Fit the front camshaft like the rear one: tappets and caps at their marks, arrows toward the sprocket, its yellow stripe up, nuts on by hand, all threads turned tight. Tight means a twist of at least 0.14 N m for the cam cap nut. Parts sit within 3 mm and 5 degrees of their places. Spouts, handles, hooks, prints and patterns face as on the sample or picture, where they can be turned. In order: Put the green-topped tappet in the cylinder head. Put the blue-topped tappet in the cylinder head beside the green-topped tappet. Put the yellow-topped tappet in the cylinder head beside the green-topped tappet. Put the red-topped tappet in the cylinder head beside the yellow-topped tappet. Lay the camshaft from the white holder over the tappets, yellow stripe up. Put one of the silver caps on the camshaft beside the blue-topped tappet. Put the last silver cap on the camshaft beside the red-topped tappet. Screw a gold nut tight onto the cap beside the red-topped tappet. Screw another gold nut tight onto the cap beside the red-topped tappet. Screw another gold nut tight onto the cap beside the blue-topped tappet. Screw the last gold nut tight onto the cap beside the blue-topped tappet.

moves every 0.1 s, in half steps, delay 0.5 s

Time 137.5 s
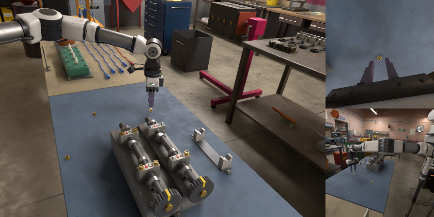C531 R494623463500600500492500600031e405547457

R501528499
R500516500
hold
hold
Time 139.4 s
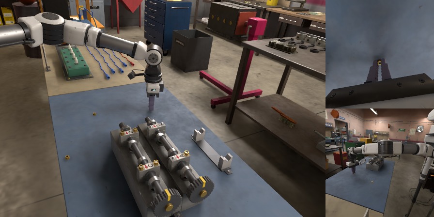C531 R495627462500600500488500599010e406548457

R516450407500456500500
R516450407500456500500
R516452407500456500500
R516456405499454501500
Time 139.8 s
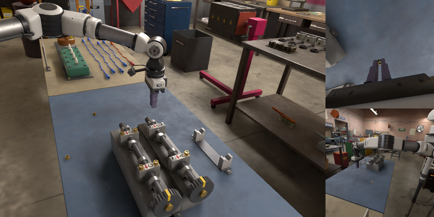C531 R497615445500600500462500592010e409540454

R518464400499452501500
R518472398500452500500
R518480398500452500500
R517486396500450500500
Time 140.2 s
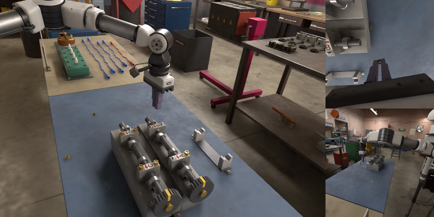C531 R501604425500600500434500575010e414532448

R517492396500450500500
R518498395500450500500
R519502396500450500500
R518504400501452499500
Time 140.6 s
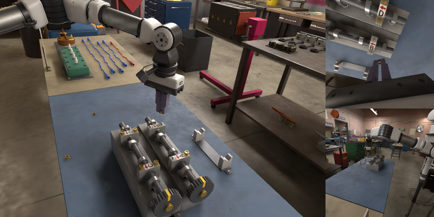C531 R504597403500600500412500547010e423527438

R516502416500460497500
R510500440499472499500
R506500468500484500500
R502502487500494500500
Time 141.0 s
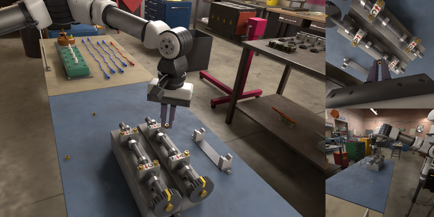C531 R508595380499600500401499511010e432526425

R500500497500498500500
hold
hold
R500512500
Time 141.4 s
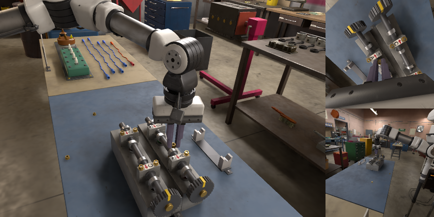C531 R510596363500600500401500485010e437526415

R501522499
R501526499500498500500
R500522500
R500518500
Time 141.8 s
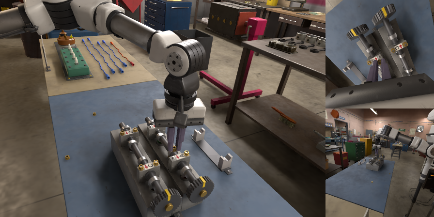C531 R510596363500600500401500483010e437526415

R500512500
R500506500
hold
hold
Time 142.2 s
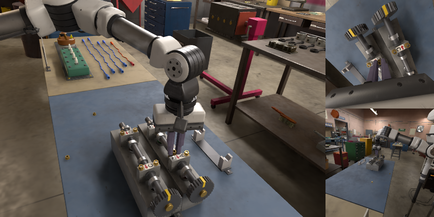C531 R511600362500600500402500483010e438528415

R500504500500536500500
R500504500500574500500
R500504500500596500500
R499504499499606501500
R499504499499612501500
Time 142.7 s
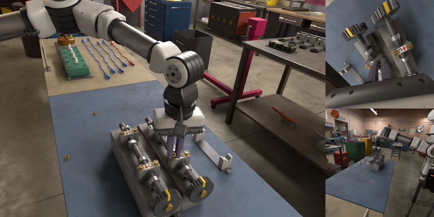C531 R511602362500600500402500482010e438529415

R499504499500614500500
R499504499499612501500
R499504499500612503500
R500504500500614500500
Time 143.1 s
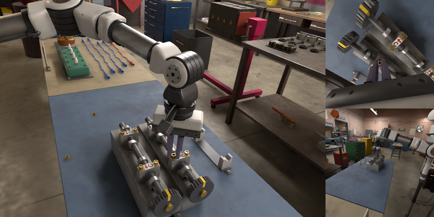C531 R511602363500600500407500537010e438532416

R500504500499614501500
R500504500500612503500
R500504500500612503500
R500504500499614501500
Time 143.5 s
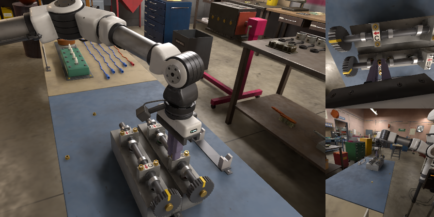C531 R511602362500600500464500593010e438534417

R500504500499614501500
R500504500500612500500
R500504500500612500500
R500504500500612503500
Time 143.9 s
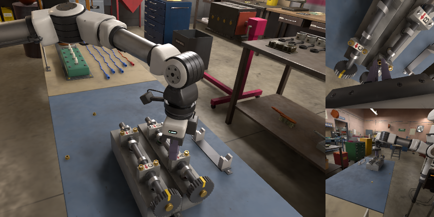C531 R511602362500600500545500589010e439537417

R500504500500614503500
R500504500500614500500
R500504500500612500500
R500504500501612501500
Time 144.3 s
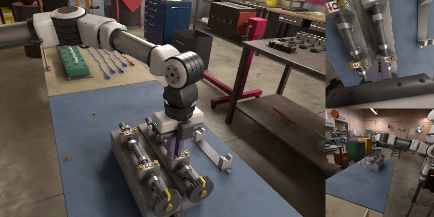C531 R511602362501600500597499526010e439539418

R500504500500614500500
R500504500499614501500
R500504500501610501500
R501504499501602501500
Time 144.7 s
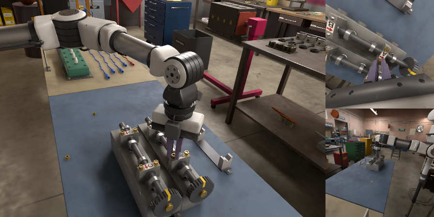C531 R511602362501600500584499446010e439541418

R501504499500588500500
R501504499500552500500
hold
R501504499500504500500
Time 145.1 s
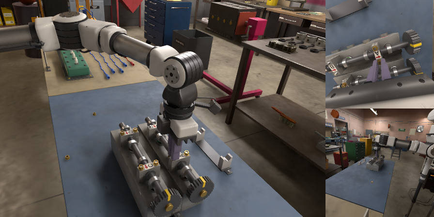C531 R511602362501600500516500401010e439542419

hold
hold
R501504499500500500510
R501504499500500500508
